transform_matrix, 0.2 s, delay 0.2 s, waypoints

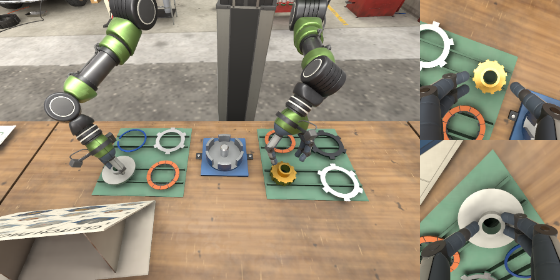R 630 -328 39, 0 0 -100, -42 -91 0, 33, tips 0 -24 144, 12 25 146, -12 26 146. L 529 203 95, 33 15 -93, 42 -91 0, 63, tips 0 41 145, 12 -40 146, -12 -40 146. Base. Camera 885 67 588, -60 -16 -78, -21 98 -4
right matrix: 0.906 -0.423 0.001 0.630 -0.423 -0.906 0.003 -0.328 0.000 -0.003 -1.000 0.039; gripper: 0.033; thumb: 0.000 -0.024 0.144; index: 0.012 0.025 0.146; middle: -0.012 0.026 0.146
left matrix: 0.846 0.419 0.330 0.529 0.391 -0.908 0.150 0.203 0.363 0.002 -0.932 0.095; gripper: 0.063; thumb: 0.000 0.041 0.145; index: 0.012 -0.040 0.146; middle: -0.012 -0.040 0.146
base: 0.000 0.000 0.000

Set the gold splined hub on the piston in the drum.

right matrix: 0.905 -0.425 0.009 0.624 -0.425 -0.905 0.005 -0.300 0.006 -0.008 -1.000 0.075; gripper: 0.019; thumb: 0.000 -0.006 0.138; index: 0.012 0.010 0.142; middle: -0.012 0.009 0.141
left matrix: 0.846 0.419 0.331 0.528 0.391 -0.908 0.150 0.203 0.363 0.002 -0.932 0.095; gripper: 0.064
base: 0.000 0.000 -0.001
